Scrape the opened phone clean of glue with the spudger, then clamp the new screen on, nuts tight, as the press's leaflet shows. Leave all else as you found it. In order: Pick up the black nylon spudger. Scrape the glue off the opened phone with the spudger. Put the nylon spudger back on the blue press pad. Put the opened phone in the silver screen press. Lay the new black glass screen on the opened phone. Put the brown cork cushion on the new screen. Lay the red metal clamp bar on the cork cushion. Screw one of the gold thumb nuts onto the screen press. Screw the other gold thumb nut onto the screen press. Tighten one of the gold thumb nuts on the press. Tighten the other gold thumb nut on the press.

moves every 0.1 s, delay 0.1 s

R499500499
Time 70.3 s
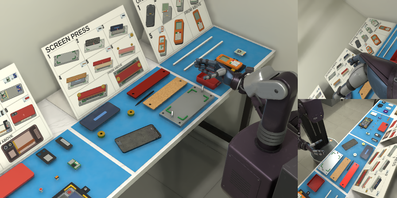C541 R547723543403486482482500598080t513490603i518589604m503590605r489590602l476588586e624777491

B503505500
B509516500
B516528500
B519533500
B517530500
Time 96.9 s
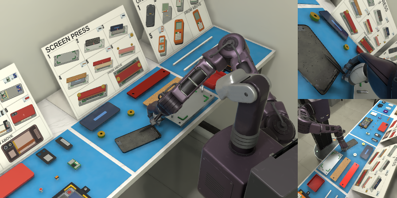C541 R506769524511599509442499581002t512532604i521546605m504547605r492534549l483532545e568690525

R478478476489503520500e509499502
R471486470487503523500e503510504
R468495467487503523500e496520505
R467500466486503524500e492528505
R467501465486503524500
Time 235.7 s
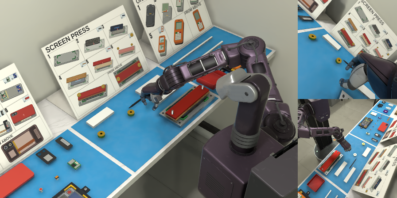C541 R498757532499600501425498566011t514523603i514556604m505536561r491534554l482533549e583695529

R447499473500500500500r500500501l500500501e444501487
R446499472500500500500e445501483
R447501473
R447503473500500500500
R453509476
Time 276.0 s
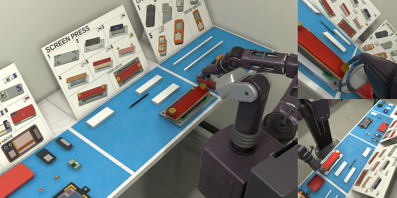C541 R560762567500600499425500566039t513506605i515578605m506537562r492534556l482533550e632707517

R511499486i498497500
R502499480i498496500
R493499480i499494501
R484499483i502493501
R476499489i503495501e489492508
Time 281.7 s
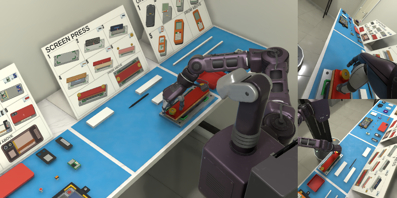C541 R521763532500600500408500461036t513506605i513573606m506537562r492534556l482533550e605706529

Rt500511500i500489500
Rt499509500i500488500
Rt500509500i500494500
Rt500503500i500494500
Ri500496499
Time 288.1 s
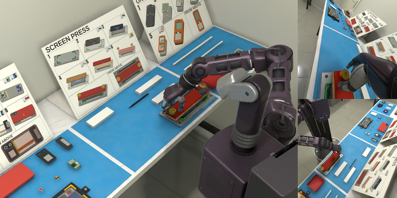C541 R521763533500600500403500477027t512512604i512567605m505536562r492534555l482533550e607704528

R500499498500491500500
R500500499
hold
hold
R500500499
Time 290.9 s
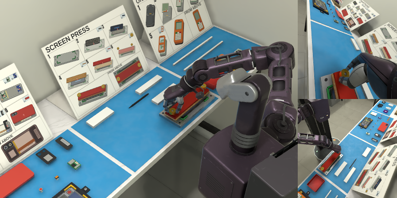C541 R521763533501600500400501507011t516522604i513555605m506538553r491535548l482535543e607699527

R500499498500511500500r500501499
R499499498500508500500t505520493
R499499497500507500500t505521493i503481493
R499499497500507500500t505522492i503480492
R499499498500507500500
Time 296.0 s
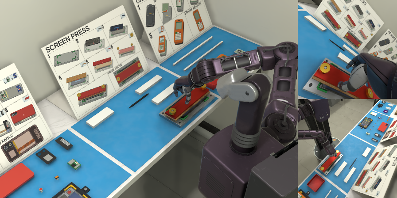C541 R533756545500600499434500576028t513511604i513567606m506537562r492534555l482533549e612698526

R538499544501477500500e532509486
R538501543501478500500e522510490
R534507538501481500500e512511495
R527513530501484500500e504510499
R514515516501490500500
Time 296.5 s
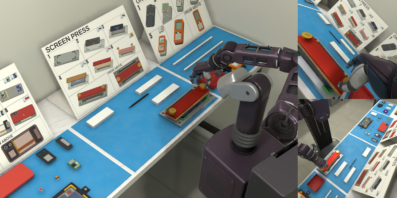C541 R551758566500600499412500548028t513511604i513567606m506537562r492534556l482532550e626703520

R505513506
R500508500501499499500
R499504498
R499501498
hold
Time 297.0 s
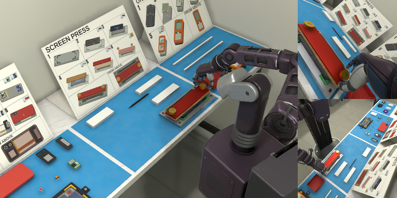C541 R553763569500600500410500543028t513511604i513567606m506537562r492534556l482532550e626705520

R500500499
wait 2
Rt500501500i500499500
Rt500512500i500488500
hold
Rt500511500
Rt500503500i500495500
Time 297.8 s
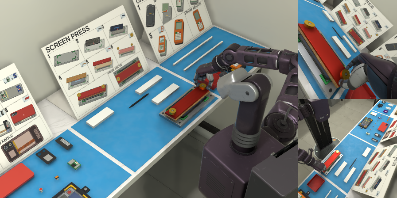C541 R553763569500600500410500543015t513519605i513558606m506537562r492534556l482532550e626705520

Rt500504499i501492498
Rt501513496i503483494m500500498r500500498l501500498
Rt502522492i504476490m500500497
Ri503478491r500500497
Rt502523492i503477491m500500497l501500498
Ri503477490r500500498
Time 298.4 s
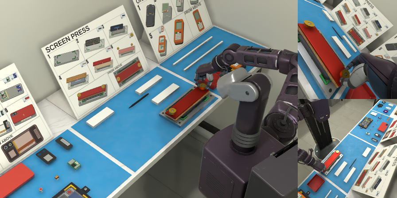C541 R553763569500600500410500543011t513522604i512554605m506537559r492534553l483532548e626705520

Rm500500497r500500498l500500498
Rt502521493i504478492r500500498l500500498
Rt502520493i503479492m500500497r500500498l500500498
hold
Rt502518494i502480492m500500498r500500498l500501498
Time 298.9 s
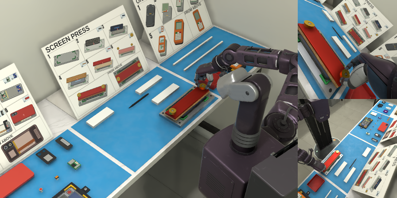C541 R553763569500600501410500543011t513522604i516555606m506537555r492534550l482533545e626705520

R499499498500505500500m500501498
R499499498500512500500t503520493i500478491r500501498
R499499498500517500500t504522492i500477490l500501499
R499499497500520500500t505523492
R499499497500520500500t507523492i496477490r499501499
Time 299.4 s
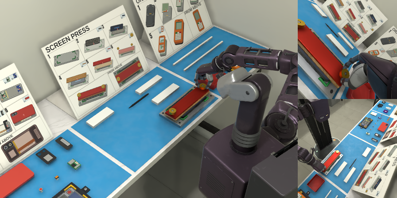C541 R553763569500600500418500557011t510522604i518554605m506538553r492534548l482534543e627705520

R500499499500520500500t509523492i501477490l500501499
R500499499500520500500t509522492i503478491r500501499
R500499499501521500500t509520493i502480492r500501500e496496502
R499499498501521500500t509521493i499479491r500501500
R499498498500521500500t509522492i499477490
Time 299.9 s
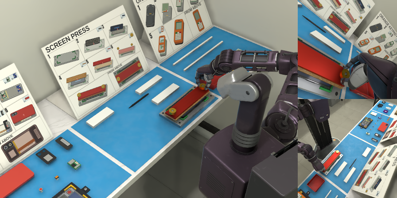C541 R554763569500600501443500582011t511522604i517554606m506538553r492536547l482535542e626704520

R499499499500517500500
R498499498500512500500t510522492i498476489
R498498498500508500500t511523491i496476488
R498498498500507500500
R500498498500507500500t514524491i501477490
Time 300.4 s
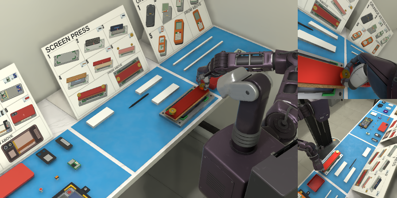C541 R553763569500600501463500593011t510522604i515554605m506538553r492536547l482535542e623703521

R500499499500499500500t513523492i502479492
Ri504480492
hold
hold
R499499498
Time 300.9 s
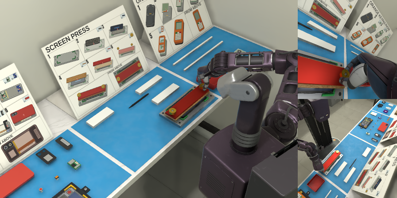C541 R554763569500600501463500593012t515522604i515554605m506538553r492536547l482535542e623703522

Rt507520493
Rt503509498i500491498
Rt500499500i500501500
Rt500497500i500502500
Rt501495500i501504500
Rt500490500i500510500m500499503r500500501l500500502
Rt499492500i499510500m500499506r500498505l500499503
Rt498496500i498506499m500498506r500499504l501498505
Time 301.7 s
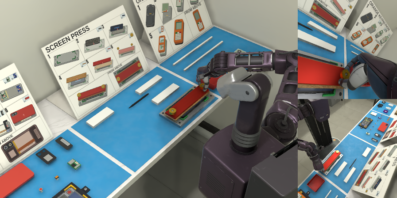C541 R553763569500600501463500593020t515516604i515561606m506538553r492536547l482535543e623703522

Rm500500505l500499503
Ri499500500m500500504r500498503l501498503
Rr500498503
R499490498500500501500l501499502
R497477498498499504500
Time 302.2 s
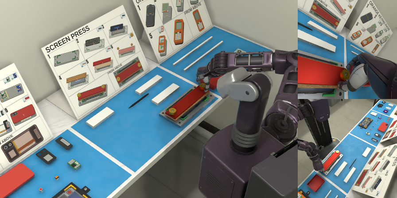C541 R553763569500600500463500593027t513512604i513567605m506536562r492533553l482532548e623703522

R492470495495497510500r500501501
R487473492490495518500
R483477489488494523500r500501501l500501501
R482480489486493525500
R482481489486493526500
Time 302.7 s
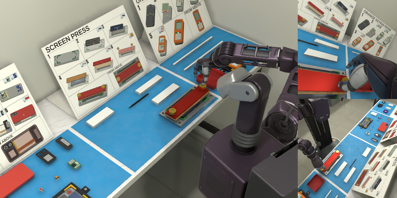C541 R548752566479597489458502591027t513512604i513567606m506536562r492534555l482532549e628703519

R482482489487493526500
R484484490489494523500
R486487492490494520500
R489490494493496514500
R493494496495498509500
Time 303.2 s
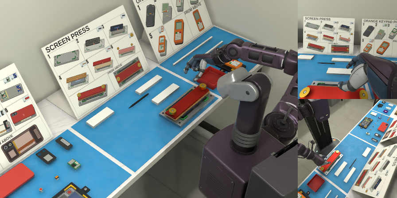C541 R539743560446577466447501585027t513512604i513567606m506536562r492534555l482533550e630706518

hold
hold
R499499499
hold
hold
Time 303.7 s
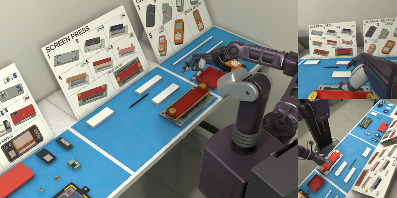C541 R537741560441571461445500584027t513512604i513567606m506536562r492534555l482533550e630707518

hold
hold
hold
hold
hold
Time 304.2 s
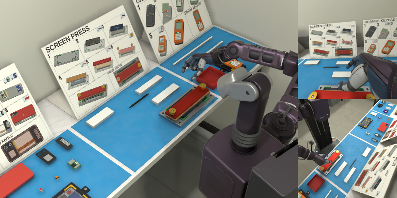C541 R537741560441571461445501584027t513512604i513567606m506536562r492534555l482533550e630707518

done
